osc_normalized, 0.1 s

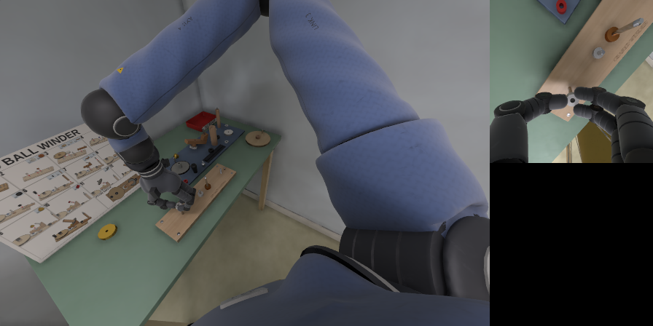R 498 32 72, -5 -9 -99, -41 -91 10, 9, tips 0 -17 158, 15 13 160, -15 14 160. Base. Camera 129 -40 577, 63 -32 -70, -45 -89 0

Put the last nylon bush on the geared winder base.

[0.000, 0.000, 0.000, 0.000, 0.000, 0.000, 1.00, 0.000, 0.000, 0.000, 0.000, 0.000, 0.000, 0.000, 0.000, 0.000, 0.000, 0.000, 0.000]
